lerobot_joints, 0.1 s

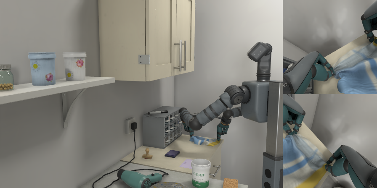R joints 61 0 -99 100 27 -103 127, 363 81 18, 3 13 -99, 91 -41 -2, 0, tips 16 36 124, 17 51 126, 6 45 63, -10 42 56, -22 41 51. L joints 26 43 -23 85 70 -67 -30, 474 227 17, -8 -6 -100, -74 67 1, 0, tips 16 -38 125, 17 -51 125, 6 -44 64, -10 -41 58, -21 -40 53. Torso joints 730. Camera -1285 1165 621, 94 -30 -15, -31 -95 -1
{"right_j1.pos": 60.9, "right_j2.pos": 0.2, "right_j3.pos": -99.3, "right_j4.pos": 100.2, "right_j5.pos": 26.9, "right_j6.pos": -103.4, "right_j7.pos": 127.3, "right_grip.pos": 0, "right_thumb_x.pos": 16.3, "right_thumb_y.pos": 36.1, "right_thumb_z.pos": 124.3, "right_index_x.pos": 16.9, "right_index_y.pos": 51.0, "right_index_z.pos": 125.5, "right_middle_x.pos": 6.2, "right_middle_y.pos": 44.8, "right_middle_z.pos": 62.7, "right_ring_x.pos": -10.2, "right_ring_y.pos": 41.9, "right_ring_z.pos": 56.2, "right_little_x.pos": -21.7, "right_little_y.pos": 41.2, "right_little_z.pos": 50.8, "left_j1.pos": 26.4, "left_j2.pos": 43.0, "left_j3.pos": -23.3, "left_j4.pos": 85.2, "left_j5.pos": 70.1, "left_j6.pos": -67.0, "left_j7.pos": -30.0, "left_grip.pos": 0, "left_thumb_x.pos": 15.7, "left_thumb_y.pos": -37.6, "left_thumb_z.pos": 125.0, "left_index_x.pos": 16.7, "left_index_y.pos": -50.8, "left_index_z.pos": 125.5, "left_middle_x.pos": 6.4, "left_middle_y.pos": -43.6, "left_middle_z.pos": 64.4, "left_ring_x.pos": -9.6, "left_ring_y.pos": -40.8, "left_ring_z.pos": 57.9, "left_little_x.pos": -21.4, "left_little_y.pos": -40.3, "left_little_z.pos": 52.6, "t1.pos": 730.5}

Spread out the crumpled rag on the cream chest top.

{"right_j1.pos": 62.2, "right_j2.pos": 1.6, "right_j3.pos": -93.4, "right_j4.pos": 104.7, "right_j5.pos": 32.1, "right_j6.pos": -105.2, "right_j7.pos": 125.4, "right_grip.pos": 0, "right_thumb_x.pos": 16.1, "right_thumb_y.pos": 45.7, "right_thumb_z.pos": 121.6, "right_index_x.pos": 18.6, "right_index_y.pos": 40.5, "right_index_z.pos": 121.6, "right_middle_x.pos": 6.2, "right_middle_y.pos": 44.8, "right_middle_z.pos": 62.6, "right_ring_x.pos": -10.6, "right_ring_y.pos": 42.1, "right_ring_z.pos": 56.0, "right_little_x.pos": -21.6, "right_little_y.pos": 42.0, "right_little_z.pos": 50.9, "left_j1.pos": 27.8, "left_j2.pos": 46.4, "left_j3.pos": -23.1, "left_j4.pos": 91.3, "left_j5.pos": 69.9, "left_j6.pos": -71.5, "left_j7.pos": -26.3, "left_grip.pos": 0, "left_thumb_x.pos": 15.7, "left_thumb_y.pos": -50.3, "left_thumb_z.pos": 121.0, "left_index_x.pos": 18.8, "left_index_y.pos": -38.5, "left_index_z.pos": 121.3, "left_middle_x.pos": 6.4, "left_middle_y.pos": -44.6, "left_middle_z.pos": 63.3, "left_ring_x.pos": -9.6, "left_ring_y.pos": -41.5, "left_ring_z.pos": 56.4, "left_little_x.pos": -21.1, "left_little_y.pos": -40.5, "left_little_z.pos": 52.5, "t1.pos": 730.7}
